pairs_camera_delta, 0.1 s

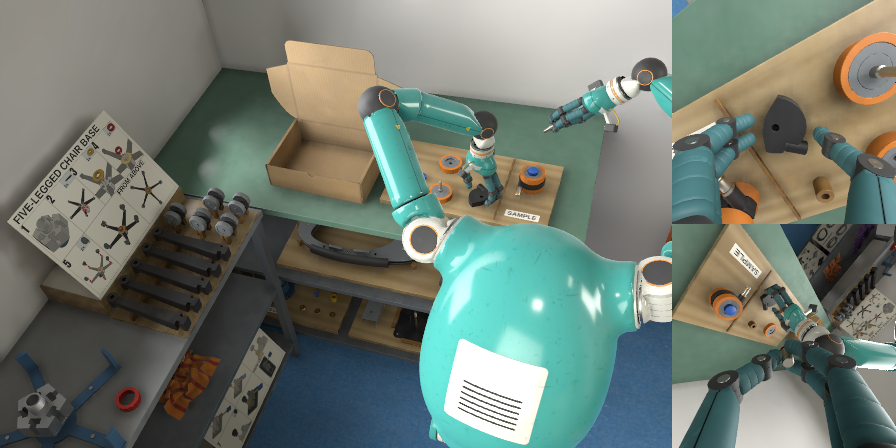R 539 -242 1672, -62 36 70, -74 1 -67, 1, tips 0 -10 145, 12 9 147, -12 8 147. L 393 -89 1888, 12 67 73, -61 -53 59, 64, tips 0 41 145, 12 -40 146, -12 -40 146. Base. Camera 1431, -12 -66 -74

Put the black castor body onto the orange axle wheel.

R: position x=+0 y=+0 z=+0 grip=-1 thumb thumb_x=+0 thumb_y=+4 thumb_z=-2 index index_x=+0 index_y=-3 index_z=-1 middle middle_x=+0 middle_y=-4 middle_z=-1 | L: position x=+1 y=+6 z=+6 rotation rx=+0.1 ry=+0.1 rz=-0.1 grip=-1 thumb thumb_x=+0 thumb_y=+1 thumb_z=+0 index index_x=+0 index_y=+0 index_z=+0 middle middle_x=+0 middle_y=+0 middle_z=+0 | base forward=+0 left=+0 turn_left=+0.0
